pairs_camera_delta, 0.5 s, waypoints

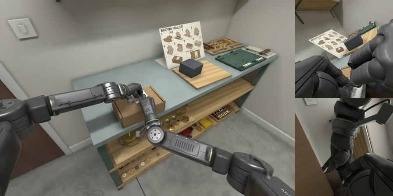R -14 9 656, -3 -35 94, -34 -88 -34, 3, tips 13 29 105, 20 46 104, 4 44 105, -8 36 47, -18 35 43. L -33 -8 694, 34 51 79, -44 83 -35, 0, tips 11 -38 102, 19 -41 105, 3 -42 105, -10 -42 102, -23 -44 92. Base. Head 5 42. Camera 549, 0 -74 -67

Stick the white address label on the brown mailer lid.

R: position x=-3 y=-7 z=-3 rotation rx=-0.1 ry=+0.0 rz=+0.0 grip=+31 thumb thumb_x=-1 thumb_y=-17 thumb_z=-2 index index_x=+0 index_y=+17 index_z=+1 middle middle_x=+1 middle_y=+19 middle_z=+0 ring ring_x=+0 ring_y=-1 ring_z=+5 little little_x=+1 little_y=-2 little_z=+6 | L: position x=+0 y=+4 z=+4 rotation rx=-0.5 ry=+0.0 rz=+0.0 thumb thumb_x=+1 thumb_y=+1 thumb_z=+1 index index_x=+0 index_y=+1 index_z=+0 middle middle_x=+0 middle_y=+1 middle_z=+1 ring ring_x=+0 ring_y=+0 ring_z=+0 little little_x=+0 little_y=+0 little_z=+0 | base forward=+0 left=+0 turn_left=+0.0 | head pan=-0.2 tilt=+0.0
